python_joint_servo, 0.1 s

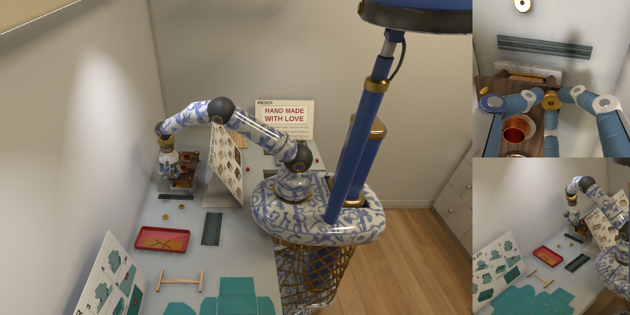R joints 4 52 -21 78 21 54 -5, 591 -164 100, -1 0 -100, 90 -43 -1, 20, tips 0 -18 146, 16 8 146, -16 9 145. Torso joints 577. Base. Camera 308 827 993, -1 -78 -62, -100 1 1
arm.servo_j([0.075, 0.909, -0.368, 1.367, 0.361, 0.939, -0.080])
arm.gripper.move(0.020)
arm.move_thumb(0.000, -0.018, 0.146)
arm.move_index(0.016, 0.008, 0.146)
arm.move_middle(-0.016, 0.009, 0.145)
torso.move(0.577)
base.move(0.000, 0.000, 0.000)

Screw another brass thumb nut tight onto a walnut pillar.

arm.servo_j([0.019, 0.927, -0.465, 1.368, 0.458, 0.959, 0.331])
arm.gripper.move(0.006)
arm.move_thumb(0.000, -0.011, 0.143)
arm.move_index(0.006, 0.005, 0.141)
arm.move_middle(-0.008, 0.004, 0.141)
